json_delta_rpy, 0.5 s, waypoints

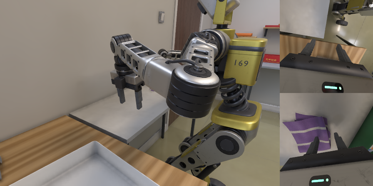R 464 -268 43, 8 -14 -99, 50 -85 16, 50. L 223 369 159, 0 -17 -98, -100 1 0, 70. Base. Camera -150 805 413, 57 -75 -35, -79 -61 1

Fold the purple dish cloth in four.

{"right": {"position": {"x": 0.6, "y": 0.1, "z": -17.3}, "rotation": {"roll": 0.0, "pitch": -0.1, "yaw": 0.0}}, "left": {"position": {"x": 0.0, "y": -0.1, "z": 0.1}}}
